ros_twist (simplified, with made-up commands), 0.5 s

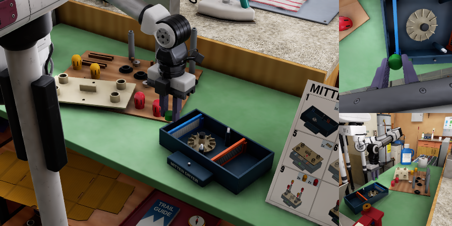R 519 -205 103, 0 1 -100, -17 -98 -1, 25. Base. Camera -363 -627 768, 75 36 -56, 45 -90 2

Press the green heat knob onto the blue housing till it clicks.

twist: {linear: {x: -0.128, y: -0.154, z: -0.047}, angular: {x: 0.00, y: 0.00, z: 0.00}}
gripper: {position: 0.000}
cmd_vel: {linear: {x: 0.000, y: 0.000}, angular: {z: 0.000}}
